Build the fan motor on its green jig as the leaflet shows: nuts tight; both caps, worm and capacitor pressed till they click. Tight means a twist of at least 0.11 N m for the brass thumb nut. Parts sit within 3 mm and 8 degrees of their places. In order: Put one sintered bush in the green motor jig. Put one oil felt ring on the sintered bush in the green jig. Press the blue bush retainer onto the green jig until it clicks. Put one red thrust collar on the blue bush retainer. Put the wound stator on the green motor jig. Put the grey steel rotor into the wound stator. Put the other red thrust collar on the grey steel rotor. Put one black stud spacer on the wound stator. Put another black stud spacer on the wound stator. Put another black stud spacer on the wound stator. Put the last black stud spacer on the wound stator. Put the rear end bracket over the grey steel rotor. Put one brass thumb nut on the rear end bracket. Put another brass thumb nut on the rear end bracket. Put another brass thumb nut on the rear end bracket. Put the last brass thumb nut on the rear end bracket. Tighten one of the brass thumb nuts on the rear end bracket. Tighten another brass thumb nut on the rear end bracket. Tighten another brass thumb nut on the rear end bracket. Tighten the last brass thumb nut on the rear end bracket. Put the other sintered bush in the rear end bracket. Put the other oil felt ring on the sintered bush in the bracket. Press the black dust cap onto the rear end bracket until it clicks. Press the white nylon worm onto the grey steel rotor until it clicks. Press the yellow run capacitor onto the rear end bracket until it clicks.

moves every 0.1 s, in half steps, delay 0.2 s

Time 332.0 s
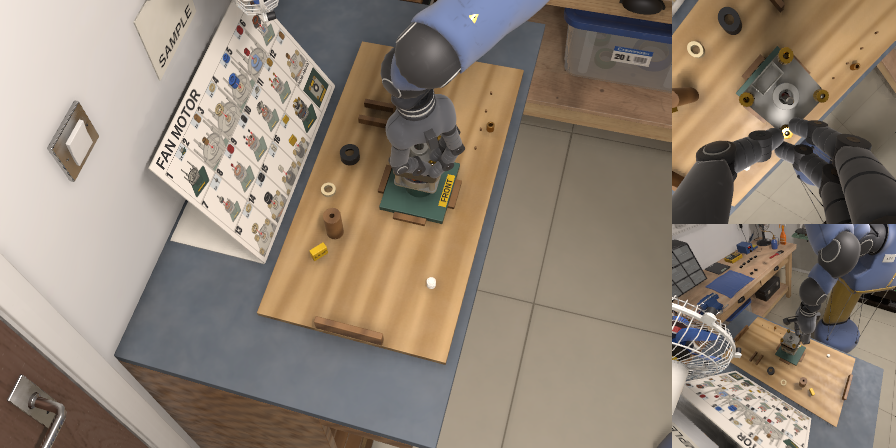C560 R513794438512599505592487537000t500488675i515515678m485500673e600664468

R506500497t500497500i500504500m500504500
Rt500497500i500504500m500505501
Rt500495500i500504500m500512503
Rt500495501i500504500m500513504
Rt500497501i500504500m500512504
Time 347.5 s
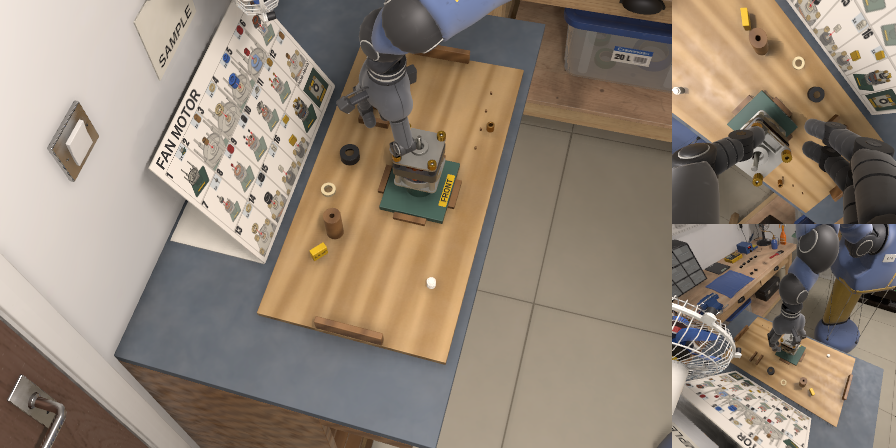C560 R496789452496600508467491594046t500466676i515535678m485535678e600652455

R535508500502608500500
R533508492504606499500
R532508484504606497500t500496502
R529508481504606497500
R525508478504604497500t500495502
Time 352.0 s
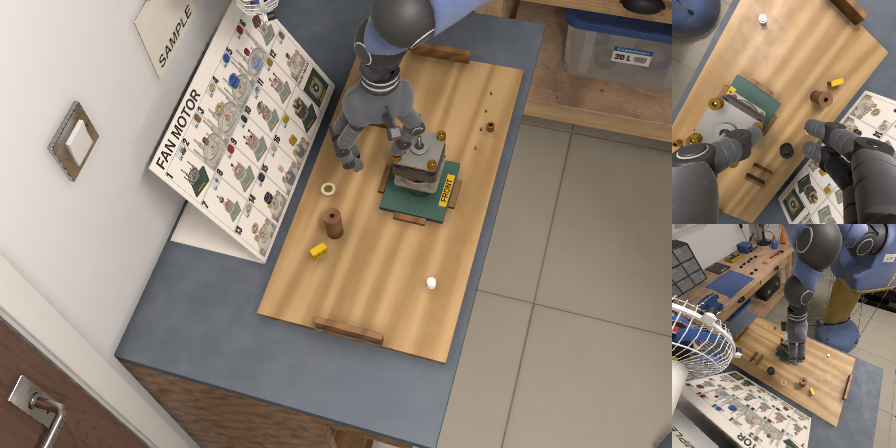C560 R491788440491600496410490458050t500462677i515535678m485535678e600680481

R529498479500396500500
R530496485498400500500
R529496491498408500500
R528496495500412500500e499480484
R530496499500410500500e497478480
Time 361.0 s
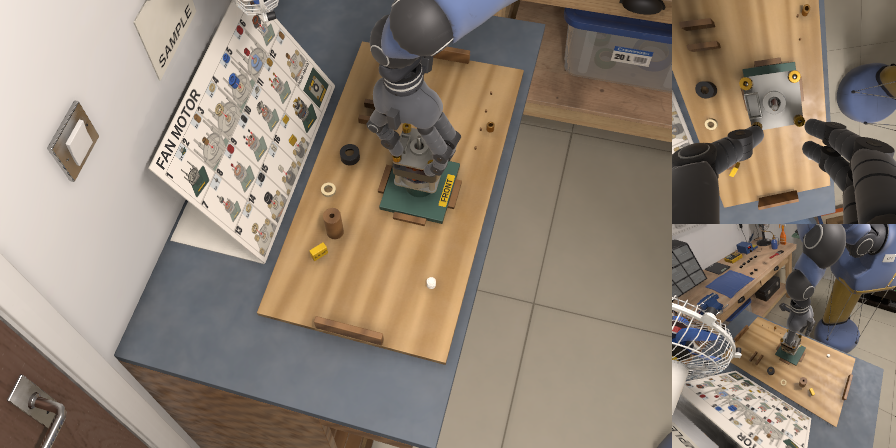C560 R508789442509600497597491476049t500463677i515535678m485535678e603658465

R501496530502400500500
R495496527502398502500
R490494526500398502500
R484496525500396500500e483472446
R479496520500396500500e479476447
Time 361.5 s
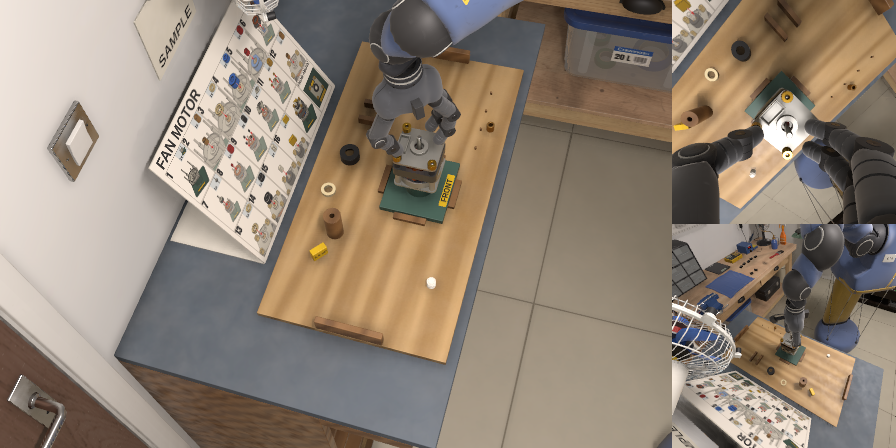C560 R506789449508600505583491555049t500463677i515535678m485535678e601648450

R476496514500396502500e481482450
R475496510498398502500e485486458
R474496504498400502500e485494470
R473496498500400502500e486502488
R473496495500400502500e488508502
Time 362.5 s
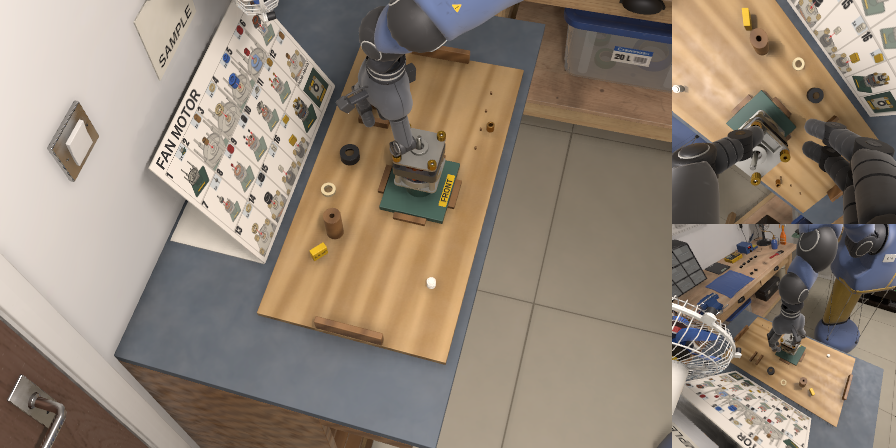C560 R495789452495600509455490589049t500463677i515535678m485535678e597641436

R502496498
hold
hold
R504508499e489518520
R504516499500506500500e488528539
R513512504500536500500e495534552
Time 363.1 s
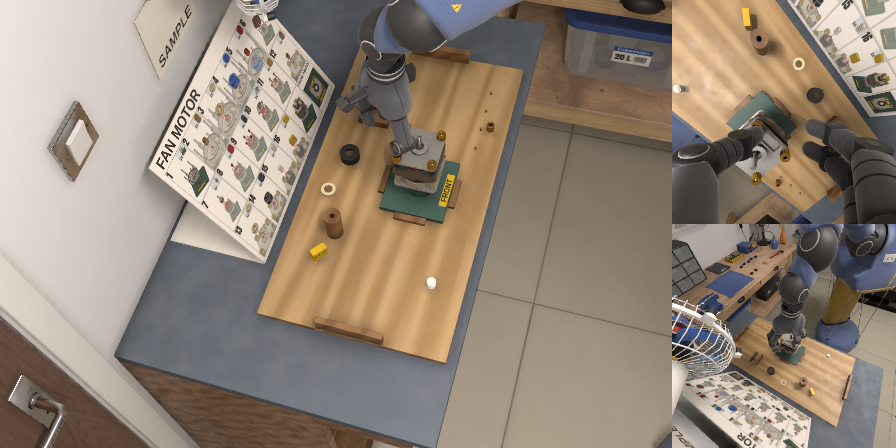C560 R495789452495600509455490589049t500463677i515535678m485535678e597642437

R521510506500570502500
R527510505502590502500
R533510500504600499500
R534510494504608499500
R532510488504610499500
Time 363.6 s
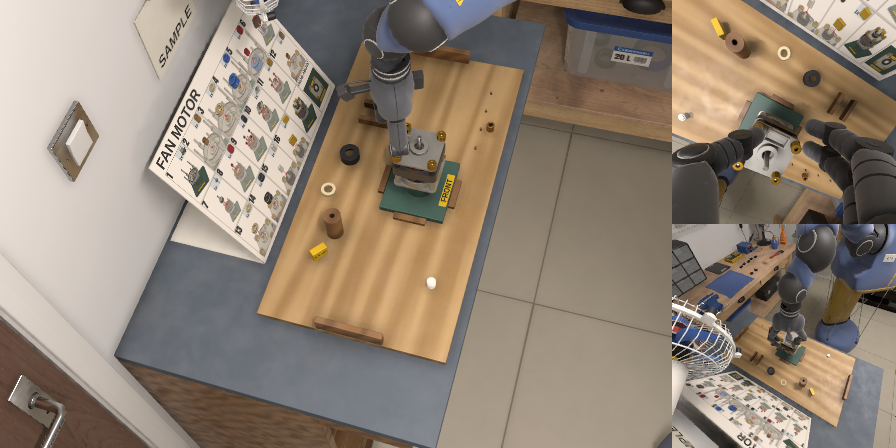C560 R500790453500600508514492599048t500465676i515535678m485535678e600648449

R530508487504608497500
R527508481503604495500
R522508476503602495500t500498501
R518508473503602495500t500497501
R513508471501600496500
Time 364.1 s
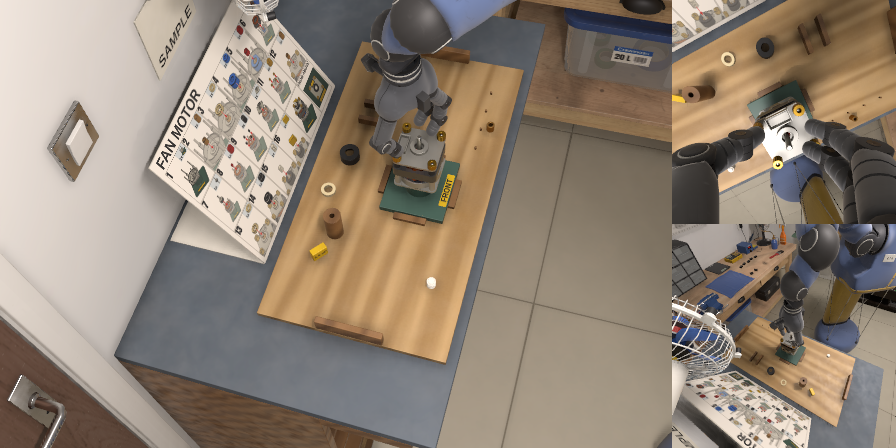C560 R506790449506600503585493553047t500465676i515535678m485535678e603657462

R509508470501598496500
R503508471501592496500
R500508474499586494500t500497502
R496508474497584494500e483532519
R490508475497590496500t500496502e483534519
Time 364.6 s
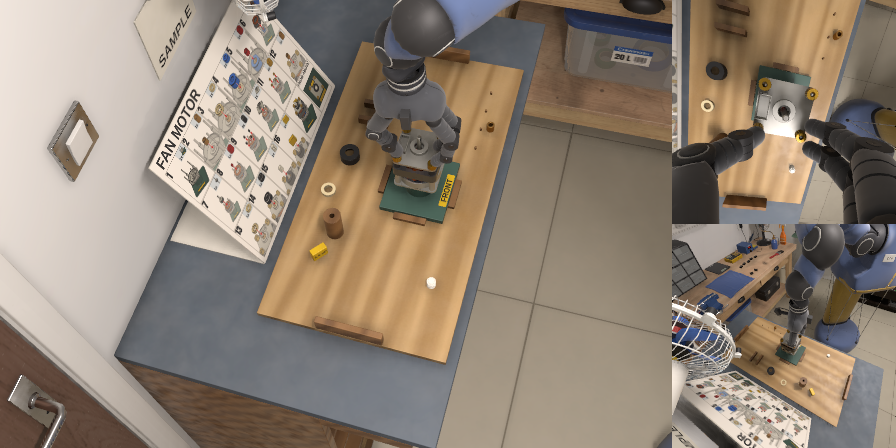C560 R507790441506600498595494469047t500465676i515535678m485535678e603667473

R486510476497594496500
R482510481497596496500
R479510485495596497500
R476510488496596499500
R475510494496598499500
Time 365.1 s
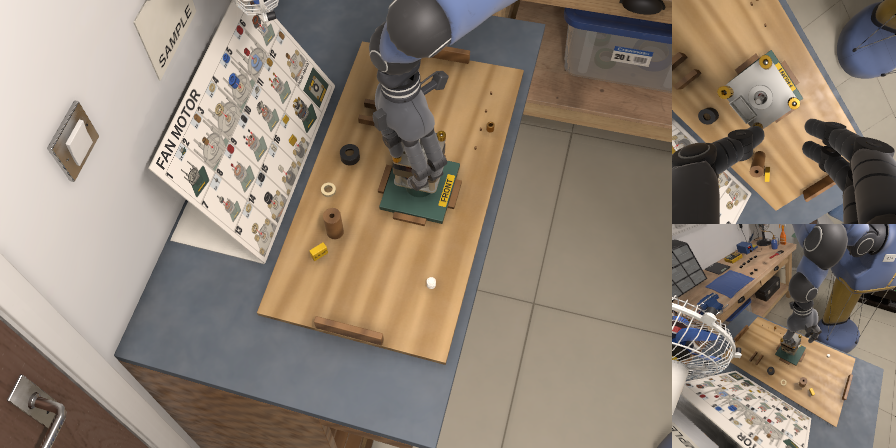C560 R502790436502600493540493409048t500464677i515535678m485535678e601676479

R473510498496600499500
R475510506496600501500
R476510512496600503500
R478510516496602503500
R481510520496604503500t500498501
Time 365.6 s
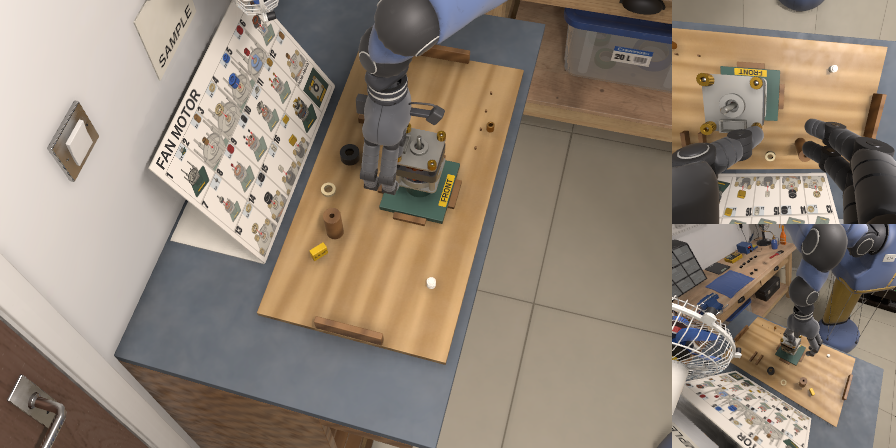C560 R494790437495600494445492417049t500464677i515535678m485535678e599685484

R486510525496604503500
R491510528497606505500
R497510529499606504500
R503510528499606504500
R507510527499604504500t500498500
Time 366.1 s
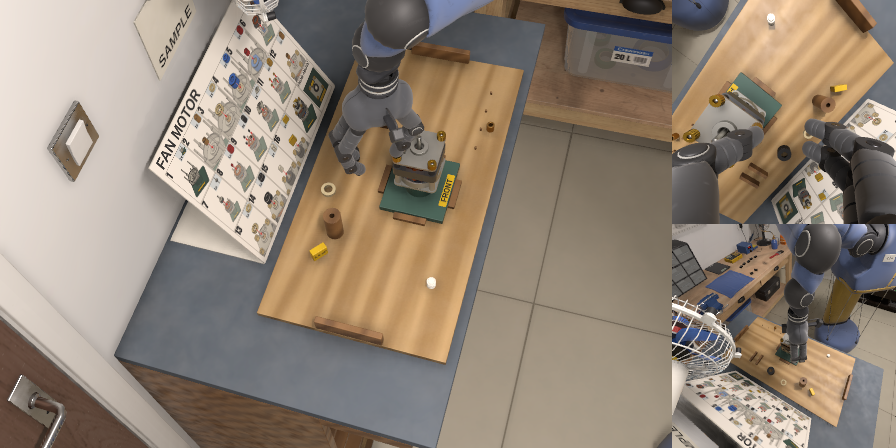C560 R490790443491600499401491487049t500463677i515535678m485535678e597692486

R510510523501590504500
R508510513501552504500
Rt500498501
R502508500503504504500
R500508498
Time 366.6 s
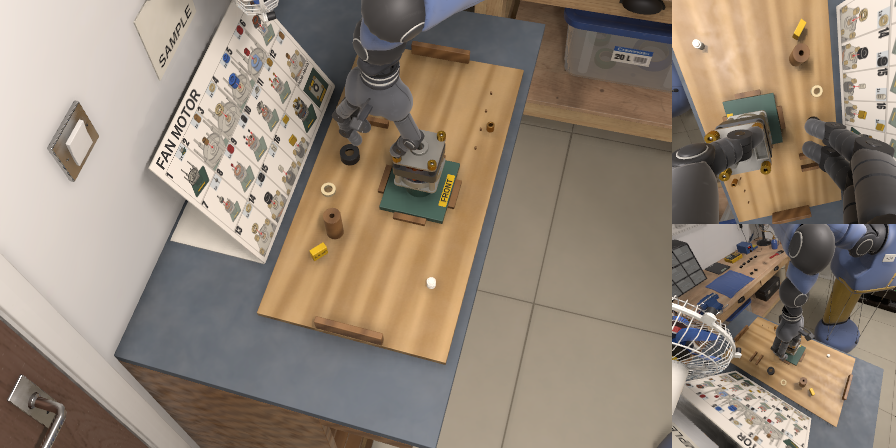C560 R492790449493600504416492554048t500464676i515535678m485535678e597695488

hold
Rt500499502
R502504498e505502503
R502494498e508490499
R498492490501476504500e510472490
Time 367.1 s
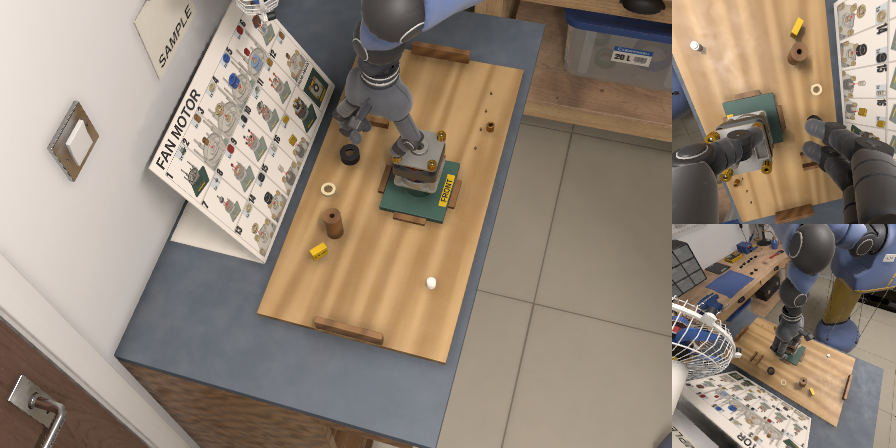C560 R491790449493600504416492554049t500464676i515535678m485535678e597694487

R497492480501438504500e508472490
R497492472501412504500e505480493
R501494469500402502500t500501499
R505496469500398500500
R509496470498396500500
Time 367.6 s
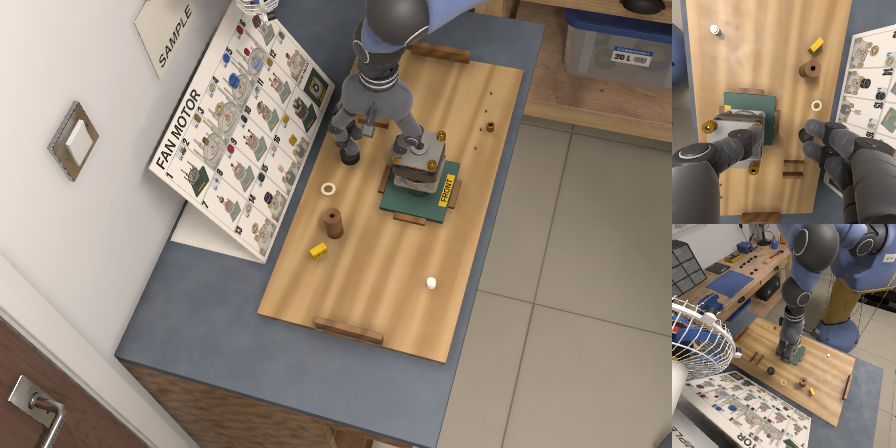C560 R490789444490600500400490500049t500463678i515535678m485535678e599686484

R517496471498396500500
R522496474498396500500
R527496477500396500500
R529498483500396500500
R531496489498398500500e504468479
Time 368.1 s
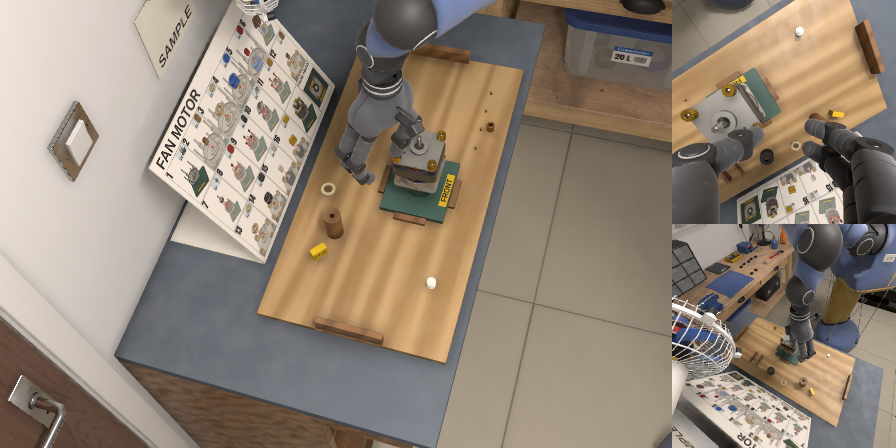C560 R493789437493600493435490424048t500464677i515535678m485535678e600680481

R532496495498400500500e504462475
R532496499500406500500
R529496503500414500500
R526496508500416500500e497482482
R526498512500412500500e496480478
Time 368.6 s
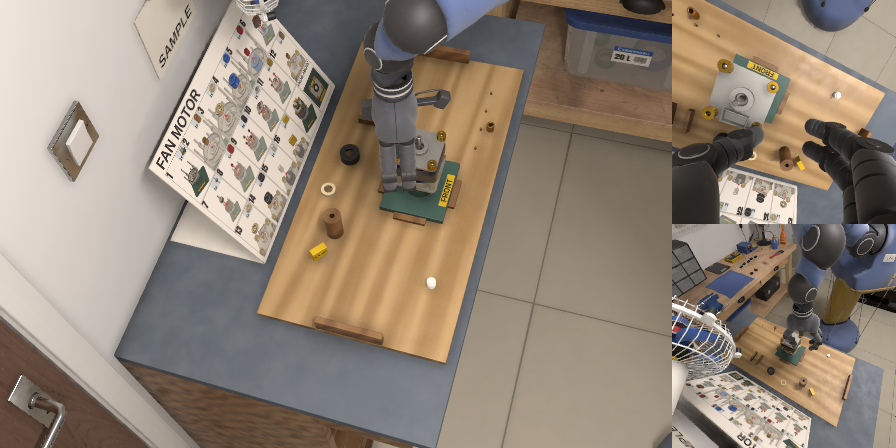C560 R501789435501600491520491402048t500464677i515535678m485535678e603669475

R525498516500408500500
R522496521500406500500
R518494521500404500500
R514496524500404500500
R509498527502404500500
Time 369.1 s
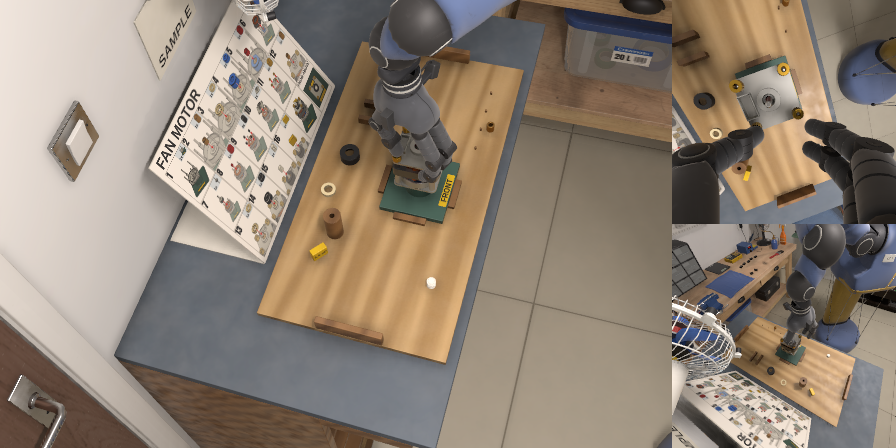C560 R507789440508600495590491457048t500464677i515535678m485535678e603660466

R505498530502402500500
R499496529500400500500
R493494528498398502500
R488496526500396502500
R484496523500396502500
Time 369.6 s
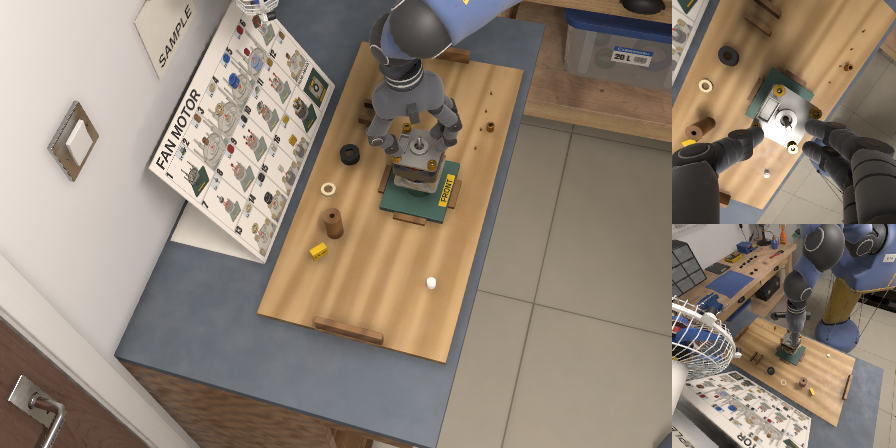C560 R507789447509600503593491537048t500464677i515535678m485535678e602649452

R477496518500396502500e478478445
R476496512500398502500
R475496508500398502500
R474496502500398500500e484498476
R473496497500398502500e487506494
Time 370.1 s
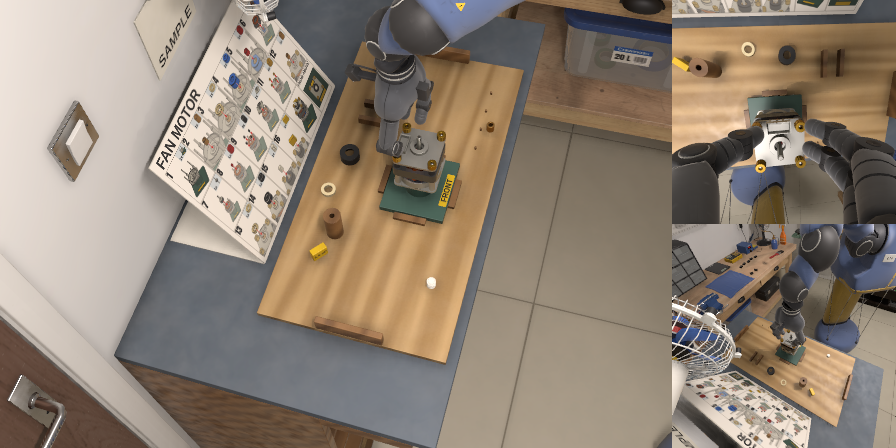C560 R501789453502600509524491597048t500464677i515535678m485535678e598642438

R477496494500410502500e490508504
R487496496500448502500
R497496496
R502496498498498500500
hold
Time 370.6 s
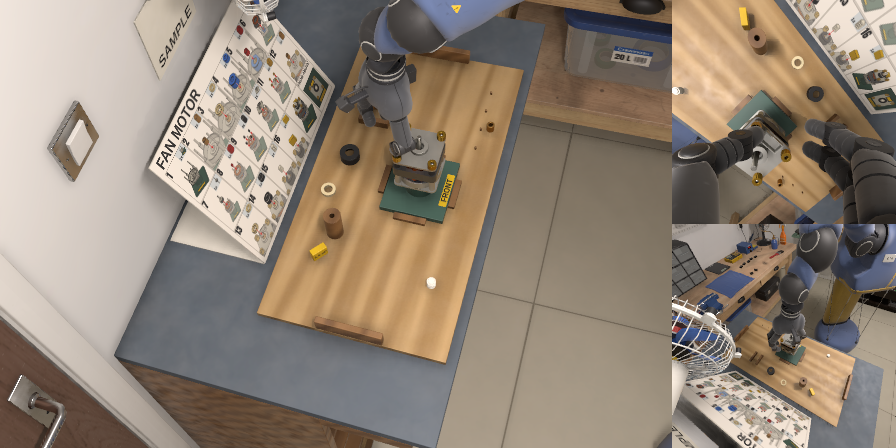C560 R495789452495600509455490589048t500464677i515535678m485535678e597642436

hold
R504506499e488514514
R506514499500506502500e490526534
R513512502502536500500e495534552
R521510506502570500500e495534552
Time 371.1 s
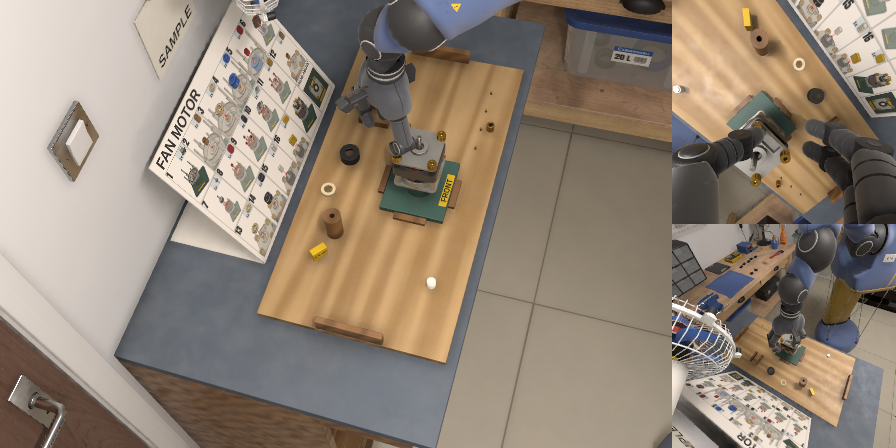C560 R495790452495600508455491589048t500464676i515535678m485535678e597643439

R528510507502590500500e497530543
R533510500502602500500t500498501
R534508494504608499500
R532508488504608499500
R532508484504606497500t500497502
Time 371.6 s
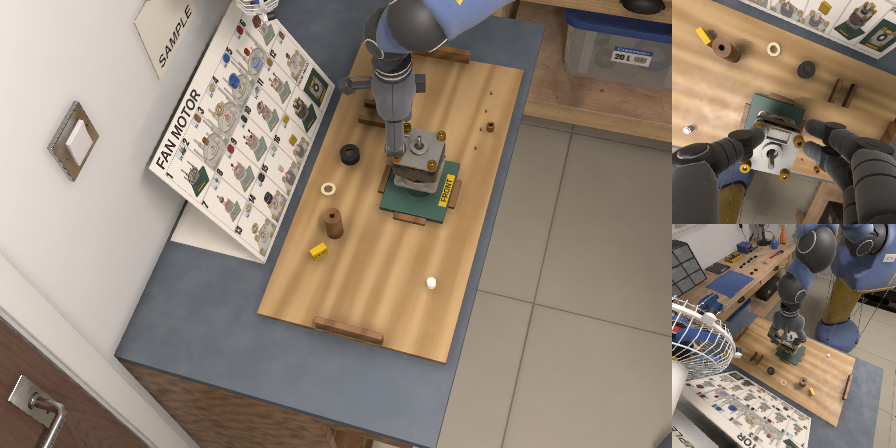C560 R501790452501600507524493597047t500466676i515535678m485535678e601650452

R527508479504606497500
R522508476503604495500t500496502
R518508473503602495500
R513510471501598496500
R509510470501596496500t500495501
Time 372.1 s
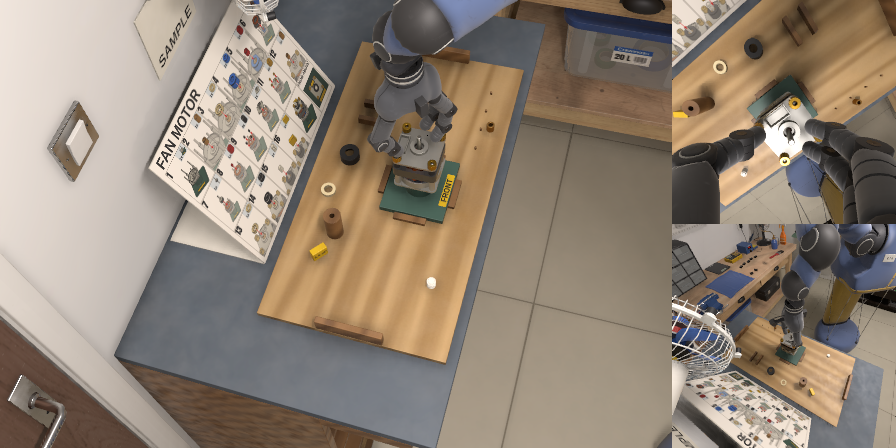C560 R507790447506600502593494536046t500466676i515535678m485535678e603659465

R503508473499592494500
R498508474499588494500t500495502
R494508475499586494500t500495502e483532517
R490510475497590496500t500494502e483534519
R486510476497594496500
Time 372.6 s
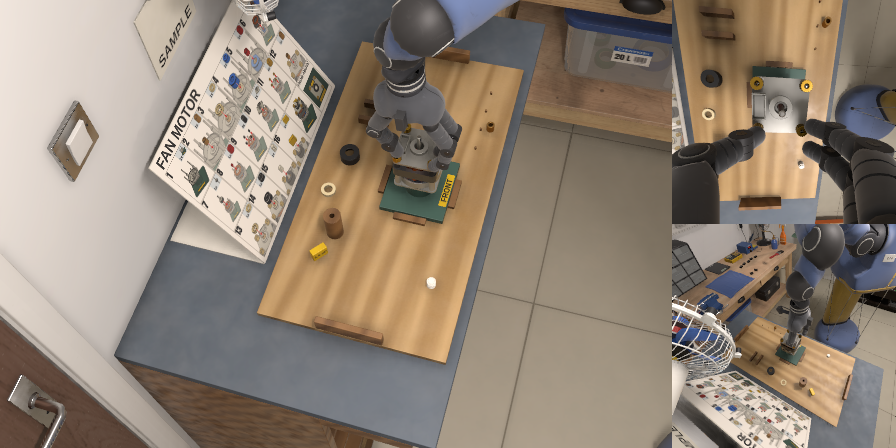C560 R506790440506600496585493448047t500466676i515535678m485535678e603668474

R482510481497596496500t500493502
R477510486495596497500
R476510490496596499500t500494501
R475510496496598501500
R474510500496600501500
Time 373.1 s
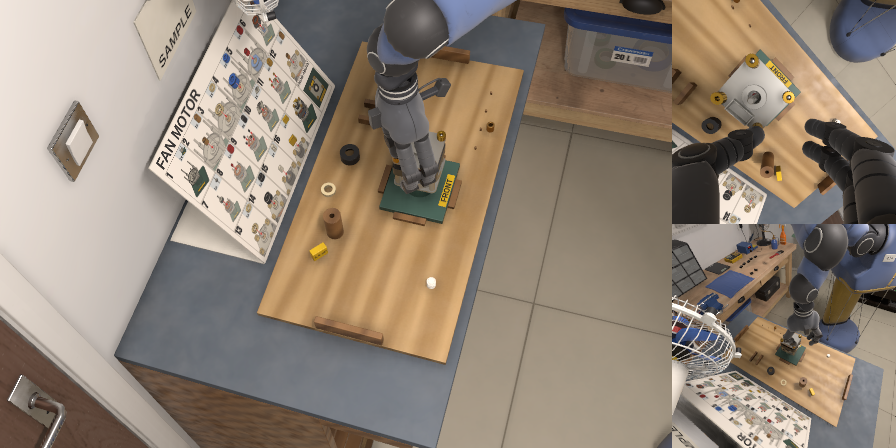C560 R501790436501600492523492403048t500464677i515535678m485535678e601678480

R475510506496600501500
R476510512496600501500
R478510516496602501500
R481510521496604503500t500495502
R486510527498606502500
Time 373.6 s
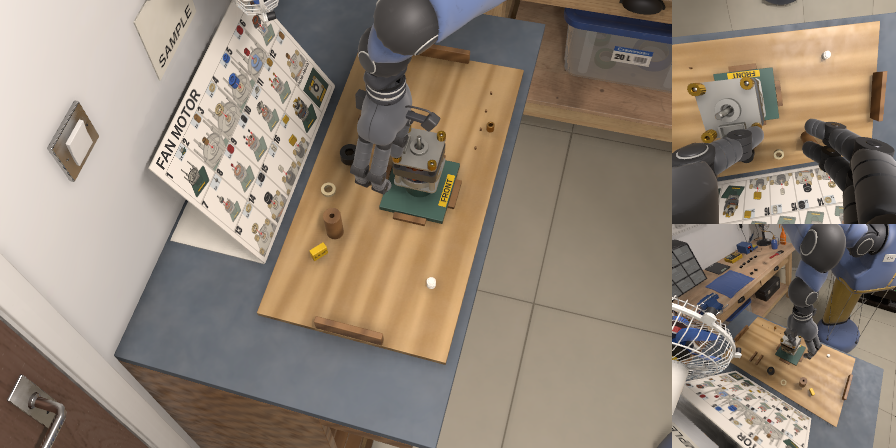C560 R492790438494600494431492429049t500463676i515535678m485535678e598687484

R493510528498606502500
R497510529499606504500t500496502
R503510530499604504500
R509510529499602504500
R512512524501590504500
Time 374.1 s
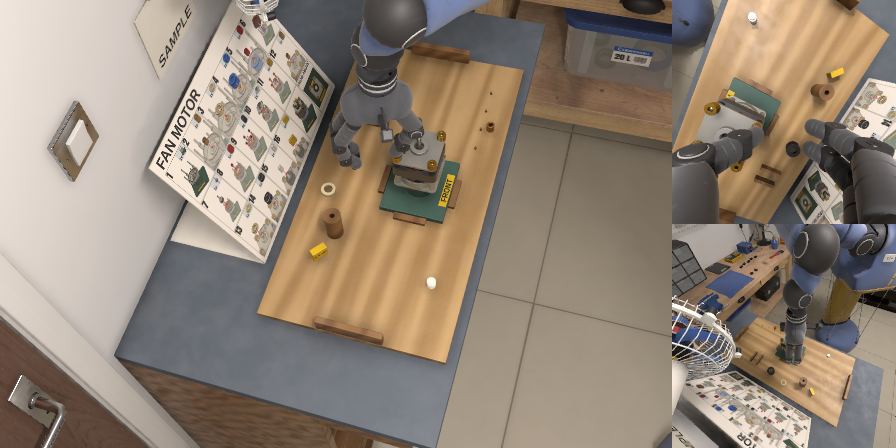C560 R490790446492600501402492515049t500464677i515535678m485535678e597693487

R508510513503554504500
Rt500495501
hold
hold
R502500498t500496501e505500503
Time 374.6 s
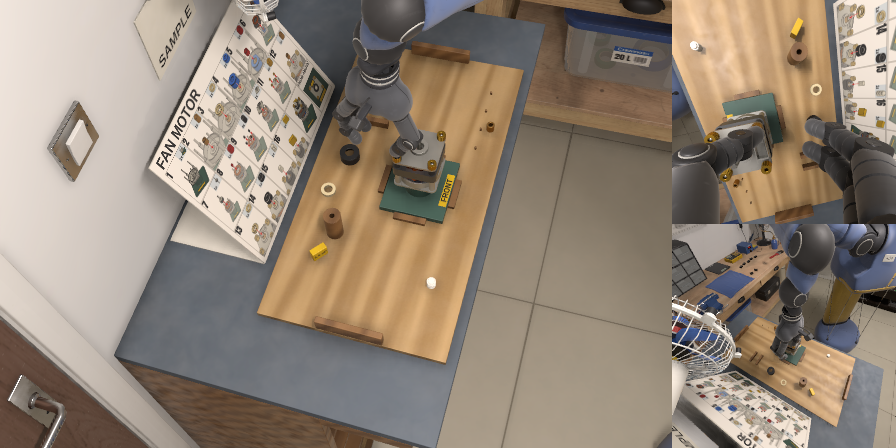C560 R491790449493600504416492554049t500464677i515535678m485535678e597694488

R501492496501496504500e509478494
R500490486501462504500e512468490
R498490476500426502500e508476490
R499492472500406502500t500502499e503484493
R503496469500400502500t500504499
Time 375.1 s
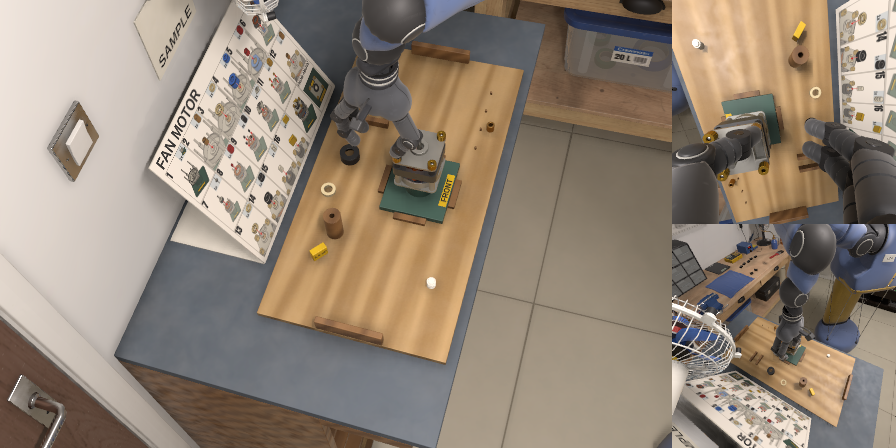C560 R490789447491600503408491537052t500460678i515535678m485535678e598688485

R507496470500398502500
R513496469498396500500
R518496473498396500500
R524496476500396500500
R527496479500396500500
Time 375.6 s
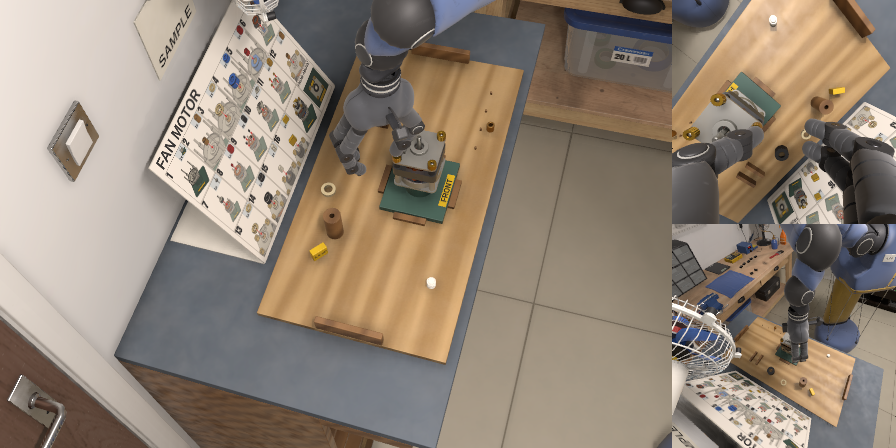C560 R491789439492600495415490448049t500464677i515535678m485535678e600683483

R530498485500396500500e502468477
R531498491500398500500e504464475
R532496495500402500500e502464473
R531496501500410498500e500466474
R530496507500416498500e499476480
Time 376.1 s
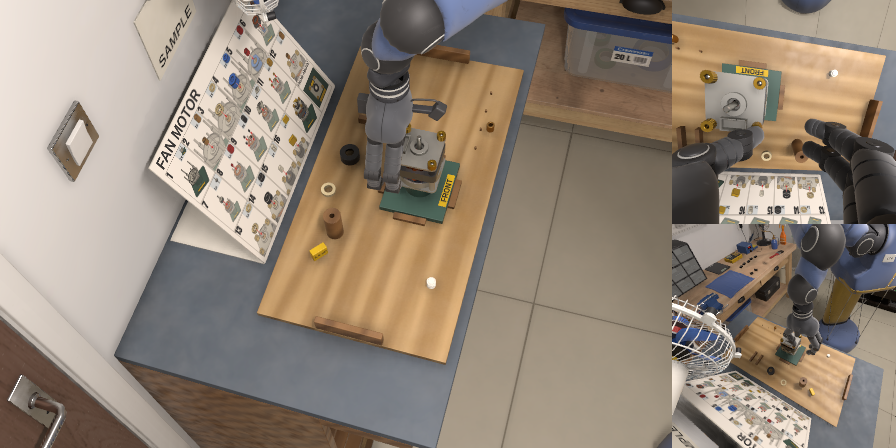C560 R498789435498600491494491401049t500464677i515535678m485535678e602673477

R526496510498416500500e497482482
R525498514500410500500e498472474
R523496516500406500500e496462462
R521496519500406500500
R518496523500406500500
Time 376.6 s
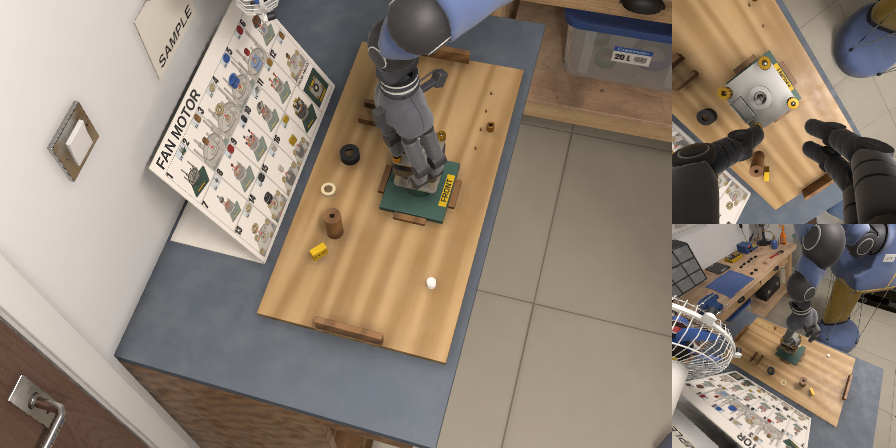C560 R505789438506600493569491428049t500464677i515535678m485535678e603664470

R513496526500404500500
R505496530500402500500
R501496530500400500500
R497496529500398502500
R490496526500396502500
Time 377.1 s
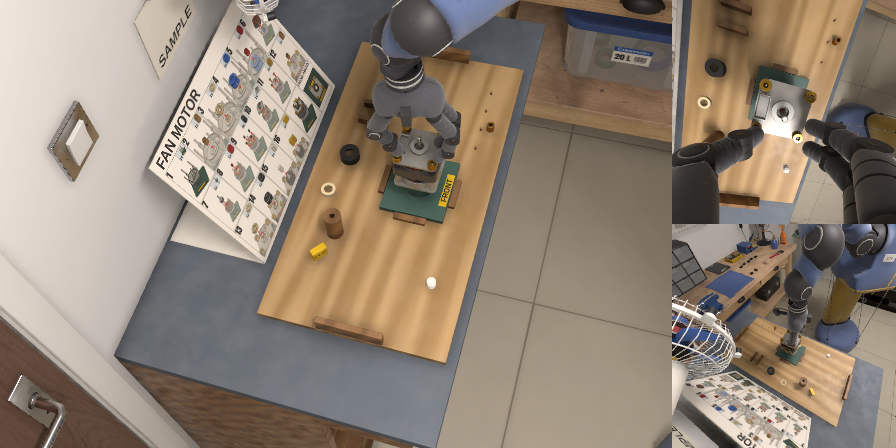C560 R508789445509600500599491508049t500464677i515535678m485535678e602652457

R486496525500396502500
R481496520500396502500e480476445
R478496516500398502500
R475496510500400502500
R473496507500400502500
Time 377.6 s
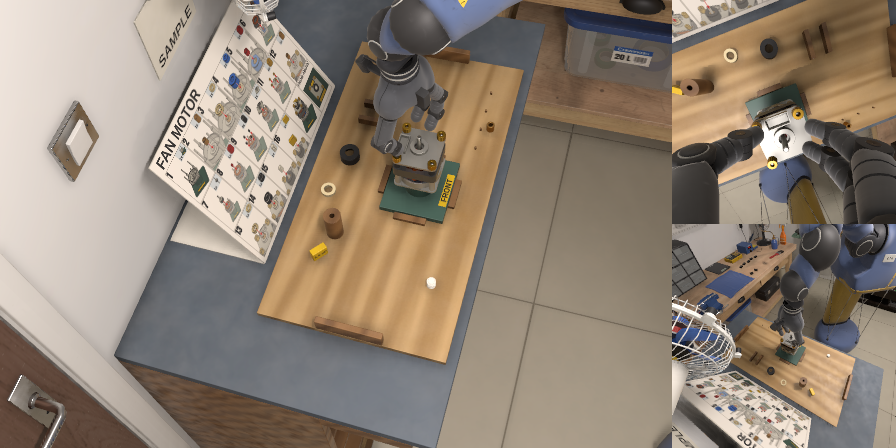C560 R503789452505600508551491586049t500464677i515535678m485535678e599644442

R474496500500398502500e485500482
R473496495500396502500e488506500
R481496493500422502500e491510508
R493496495500464500500
hold
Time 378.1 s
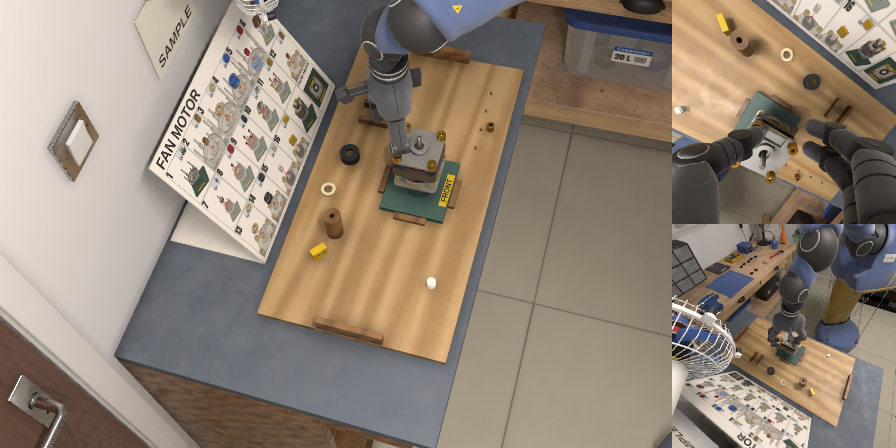C560 R495789453496600509462490592049t500464677i515535678m485535678e597641436

R502496500
hold
hold
R504508497e489516518
R504518497500506502500e488528537
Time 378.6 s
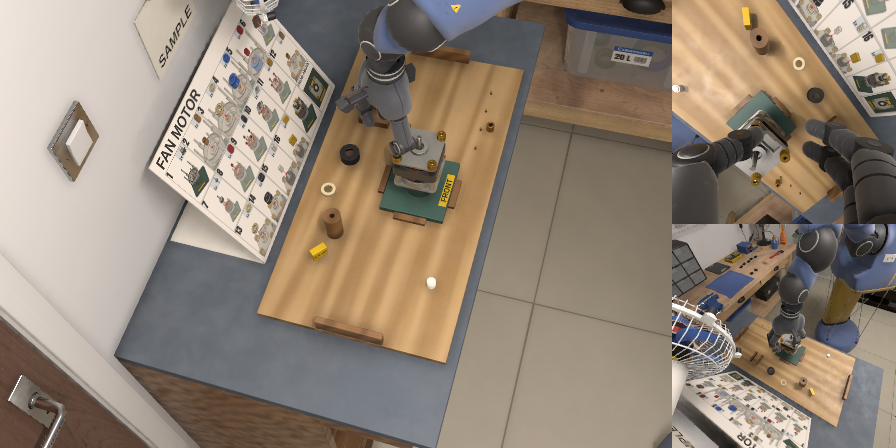C560 R495789452496600508455490589049t500464677i515535678m485535678e597642436

R513514502500536502500e495534552
R521512506500570500500e497534551
R528510507502590500500e495530543
R533510500504600499500t500498501
R534510496504608499500
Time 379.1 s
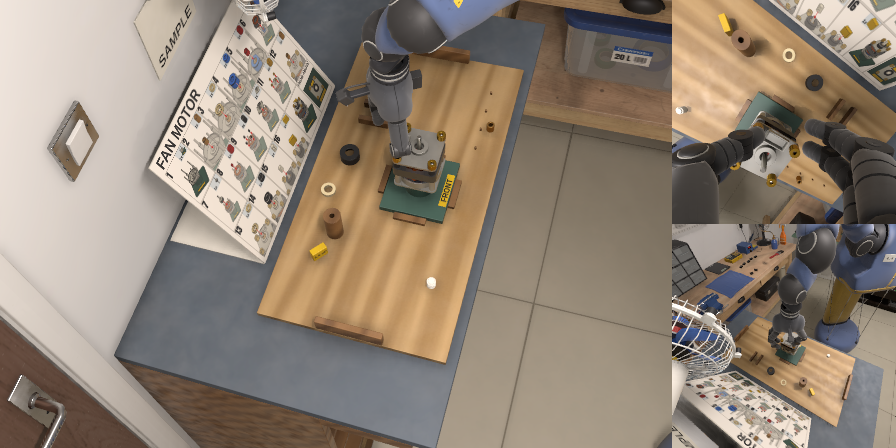C560 R499790453500600507504493600047t500465676i515535678m485535678e599647447

R533510490504608499500t500498502
R532510484504608497500t500497502
R527510479503606495500t500497502
R522510476503604495500
R518510473503602495500t500496502
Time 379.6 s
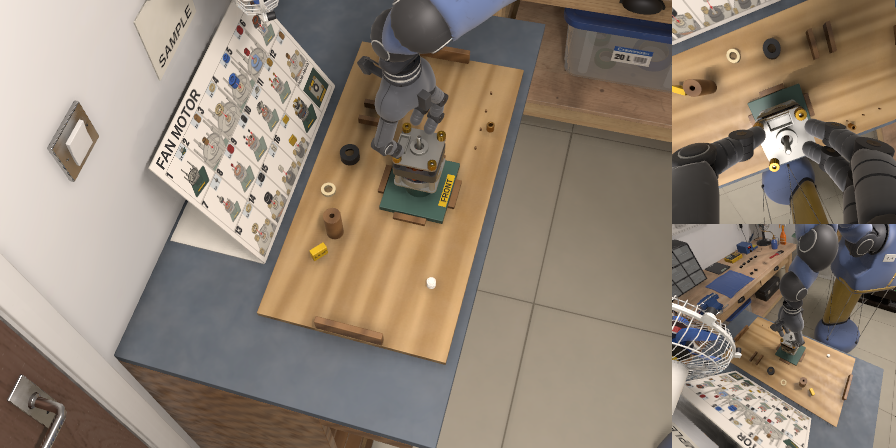C560 R506790449505600504580494560046t500466676i515535678m485535678e603655461

R513510471503600493500t500495502
R509510470501600494500
R503510471499594494500t500495502
R500510474499588494500t500494502e482542525
R496510474499586494500e482532515
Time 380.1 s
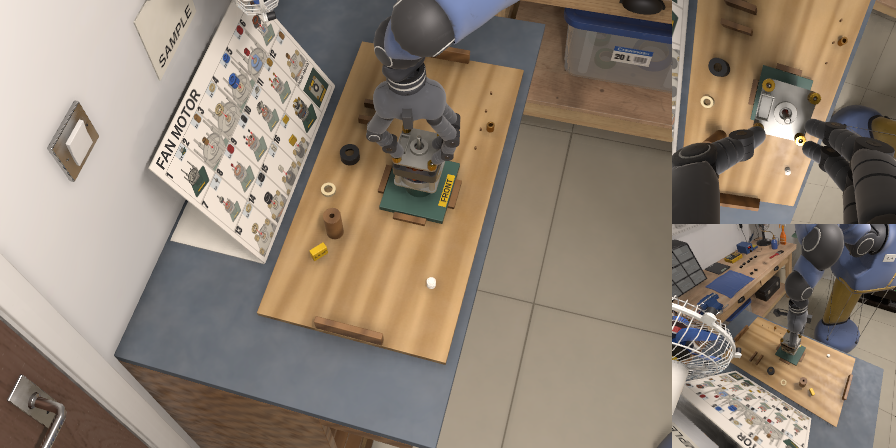C560 R507790441506600497594494467047t500466676i515535678m485535678e604666472

R490510475499588494500e481538520
R486512478497594496500e483552531
R481512483495596497500t500495501e484558535
R480512487495596497500
R476512490496598499500t500495501
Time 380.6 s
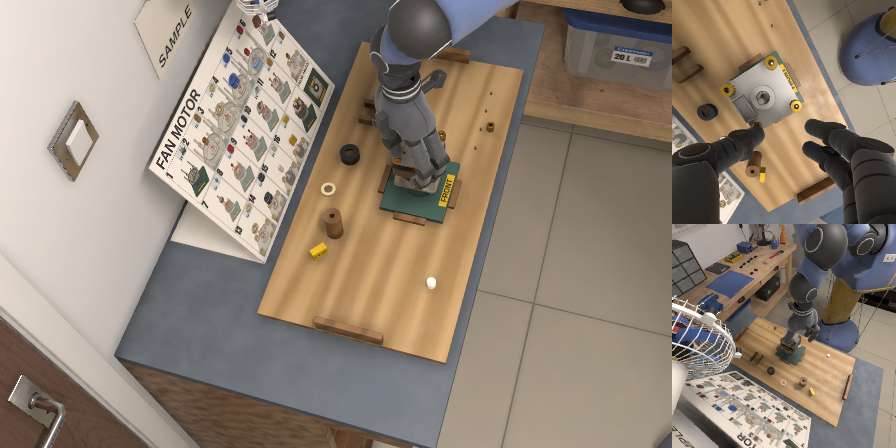C560 R503790436502600493547493412048t500464677i515535678m485535678e602674478

R475512496496600499500
R474510500496600499500
R477510506496600499500
R478510512496602501500
R481510518496604503500t500496502
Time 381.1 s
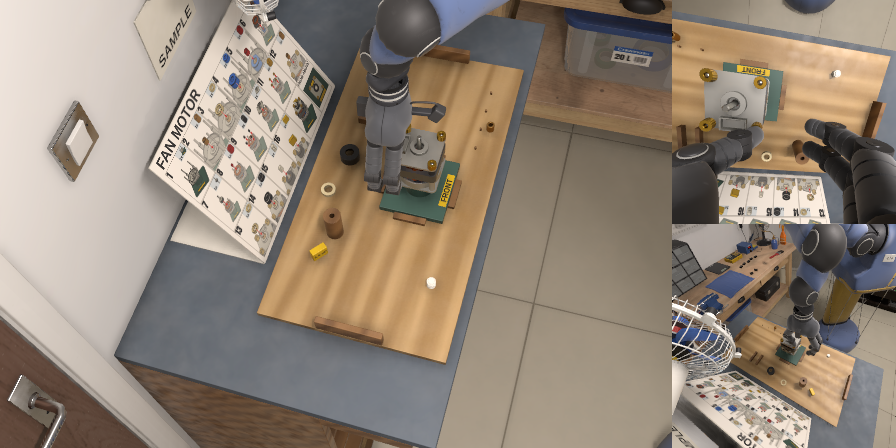C560 R495790436496600493460492409049t500463676i515535678m485535678e599684483

R485510521496604503500
R488512524496606503500
R492512526496606503500
R498512527499606504500t500497501
R505512528499606504500
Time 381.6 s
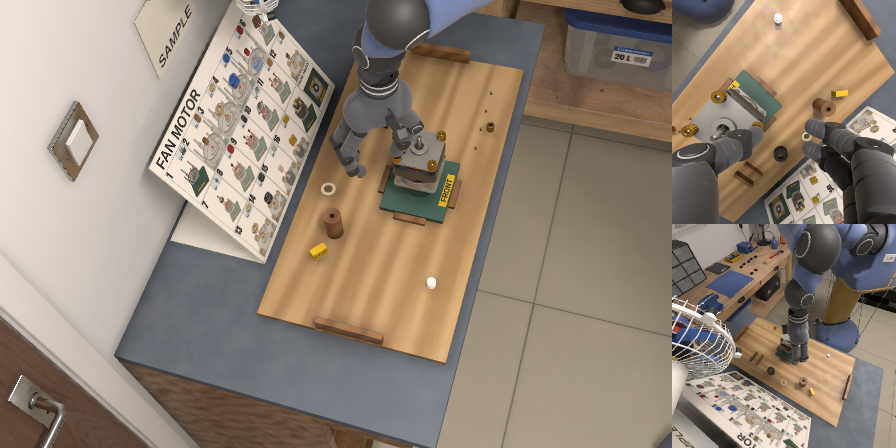C560 R490790443492600499403492479049t500463677i515535678m485535678e597691486

R509512527499604504500
R510512523501588504500
R506512511501550504500
hold
Rt500498501
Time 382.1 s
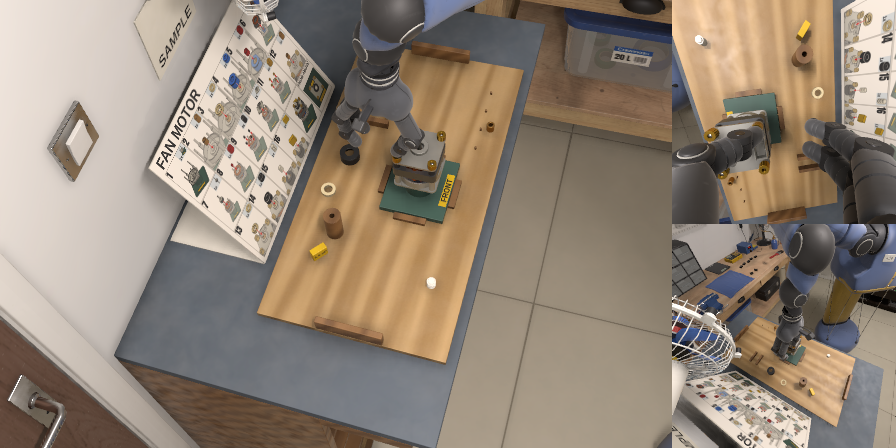C560 R492790449493600504415492553049t500463677i515535678m485535678e597694487

hold
R499508496
R499500496e506496501
R502492498t500499501e510482496
R504484497t500500501e509478494
R506476497502488502500t500507500i500493500m500493500e509476492
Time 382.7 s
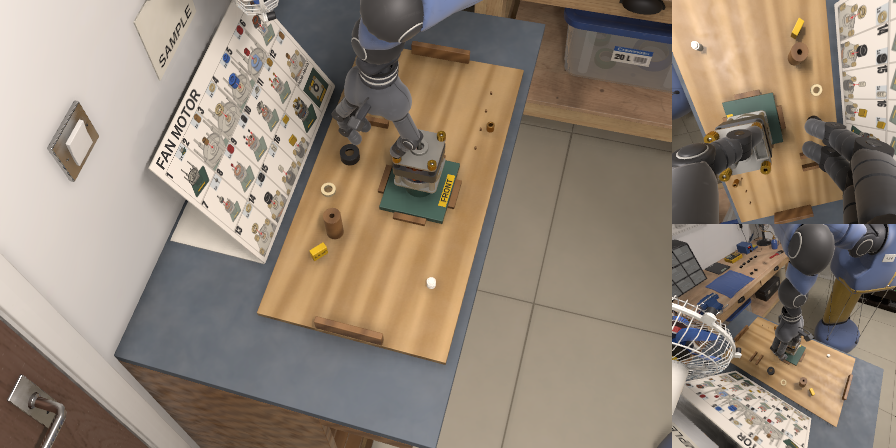C560 R491790449493600504416492553051t500462677i515535678m485535678e597692486

R508478497502450498500t500514499i500488500m500488500e504474487
R509488494503418493500t500514499i500488500m500488500
R511494494503404491500t500504499i500499500m500498500
R509496492501402492500t500509497i500494498m500493498
R509496494501402492500t500502500i500499500m500499500
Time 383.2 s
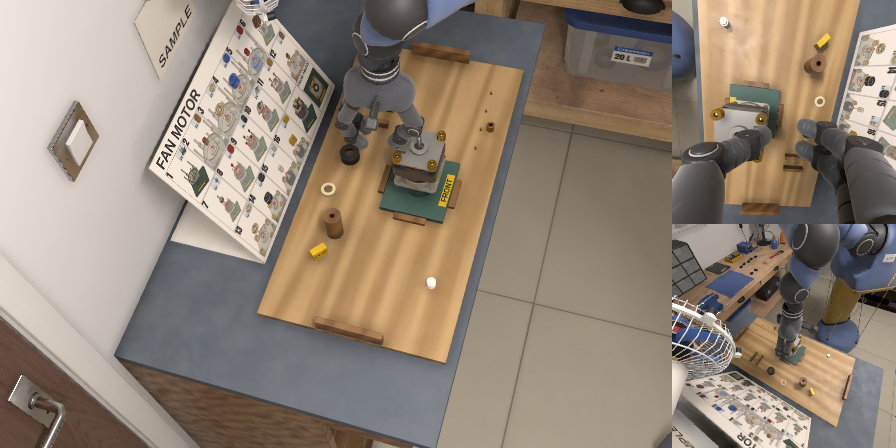C560 R492787448495600503400495506027t500475677i515524678m485524678e599684482

R509498494501402492500t500509497i500492498m500493498
R509498492499402492500t500514494i500488496m500488496
R509496492497402492500t500498501i500501501m500501501
R509496492495402493500t500502500i500499500m500498500e491468471
R509496492493402495500t500492504i500504503m500505503e491468469
